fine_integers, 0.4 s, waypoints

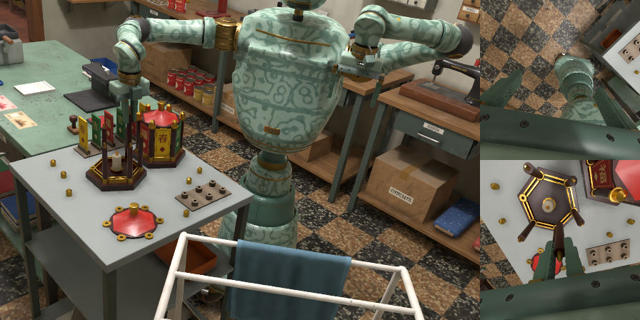R 478 -387 228, 0 1 -100, -87 50 1, 14. L 353 239 408, 1 0 -100, 0 -100 0, 110. Base. Camera 1612 238 852, -85 -20 -50, -30 95 13
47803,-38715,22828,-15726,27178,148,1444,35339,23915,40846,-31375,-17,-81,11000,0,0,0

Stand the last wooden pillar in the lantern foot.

51075,-46904,21950,-15689,27181,34,43,35307,23923,40851,-31369,-17,-72,11000,-7,-21,-3
